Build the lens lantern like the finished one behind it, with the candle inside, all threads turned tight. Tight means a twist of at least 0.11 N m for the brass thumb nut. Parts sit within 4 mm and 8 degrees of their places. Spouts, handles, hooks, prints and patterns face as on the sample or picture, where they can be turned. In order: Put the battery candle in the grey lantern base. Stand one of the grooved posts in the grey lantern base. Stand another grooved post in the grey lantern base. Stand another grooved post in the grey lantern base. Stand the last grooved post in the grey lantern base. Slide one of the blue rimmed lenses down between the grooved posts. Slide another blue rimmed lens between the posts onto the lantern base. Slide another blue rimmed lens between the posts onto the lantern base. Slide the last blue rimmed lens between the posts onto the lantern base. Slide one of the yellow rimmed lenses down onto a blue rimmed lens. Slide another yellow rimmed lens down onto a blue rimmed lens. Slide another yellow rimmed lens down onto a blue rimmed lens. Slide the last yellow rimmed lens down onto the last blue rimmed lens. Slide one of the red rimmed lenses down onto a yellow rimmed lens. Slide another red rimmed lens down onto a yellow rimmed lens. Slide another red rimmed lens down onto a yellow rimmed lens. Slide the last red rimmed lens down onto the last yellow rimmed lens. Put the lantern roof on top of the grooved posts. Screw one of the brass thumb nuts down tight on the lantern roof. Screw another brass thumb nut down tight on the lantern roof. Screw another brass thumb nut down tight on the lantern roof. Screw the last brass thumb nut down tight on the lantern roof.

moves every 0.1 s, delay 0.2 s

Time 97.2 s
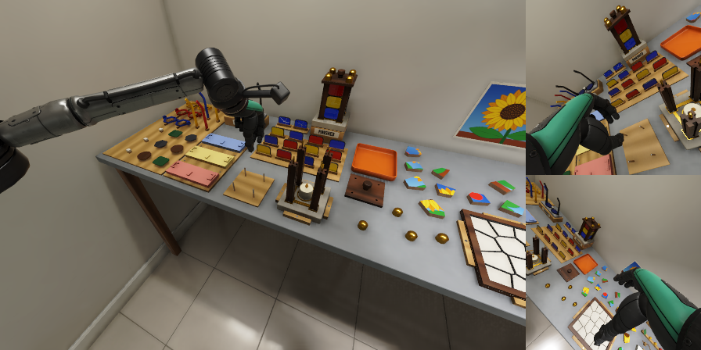C543 R602514296500600500513500599096t515488623i521606624m504606625r487607622l472604602e628526221 L491577359500600500473500404027t515474624i524432625m506432626r490460566l479461560e410537292 E509533

B531484479
B535482476
B536481474
B535481475
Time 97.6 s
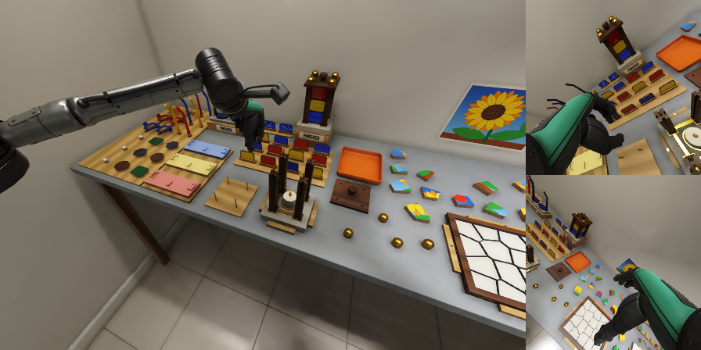C543 R602514296500600500513500599096t515488623i521606624m504606625r487607622l472604602e628526220 L491578359500600500473500404027t515474624i524432625m506432626r490460566l479461560e410537292 E509533

B531484478
B524487483
B516491488
B508496494
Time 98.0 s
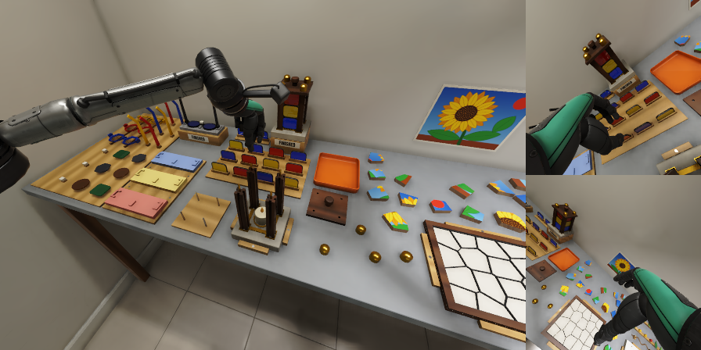C543 R602514296500600500513500599096t515488623i521606624m504606625r487607622l472604602e627526219 L491578359500600500473500404027t515474624i524432625m506432626r490460566l479461560e409537290 E509533

hold
hold
hold
hold
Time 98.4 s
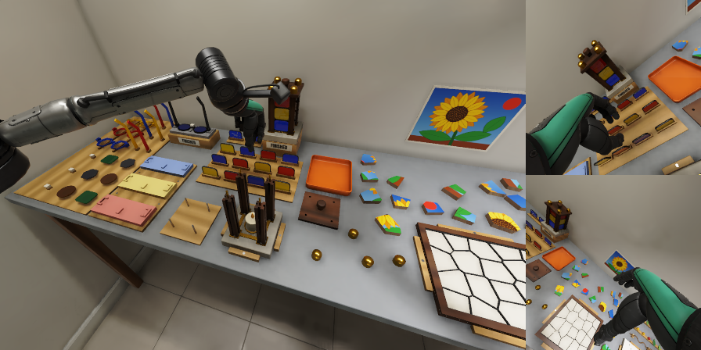C543 R602514296500600500513500599096t515488623i521606624m504606625r487607622l472604602e629526220 L491577359500600500473500404027t515474624i524432625m506432626r490460566l479461560e411537292 E509533

hold
L501511500
L500524498
L500541497
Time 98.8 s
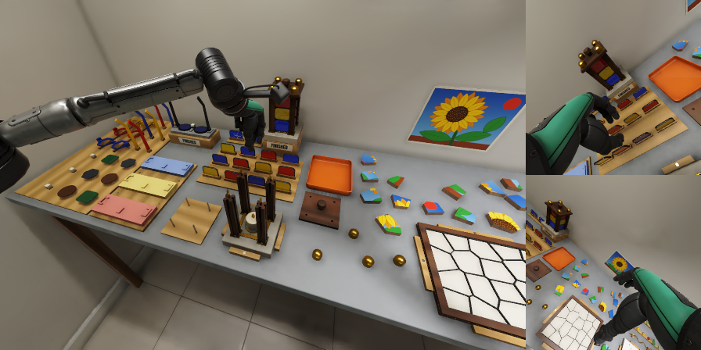C543 R602514296500600500513500599096t515488623i521606624m504606625r487607622l472604602e628526220 L491579359500600500473500404027t515474624i524432625m506432626r490460566l479461560e410537292 E509533

L501548498
L501546498e501516499
L501534499e502510500
L500517499
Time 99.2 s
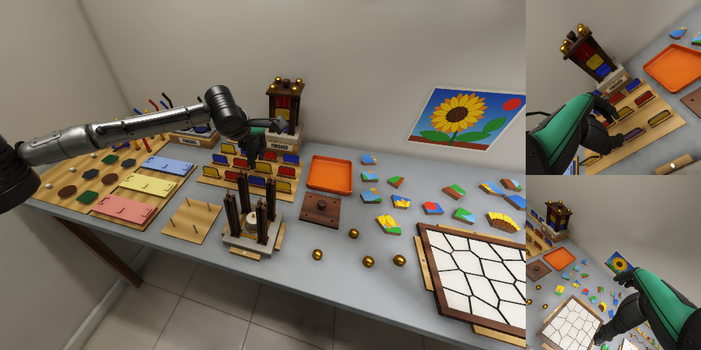C543 R602514296500600500513500599096t515488623i521606624m504606625r487607622l472604602e628526220 L491597358500600500473500404027t515474624i524432625m506432626r490460566l479461560e411545292 E509533

L500506499
hold
L500499500499500500500
hold
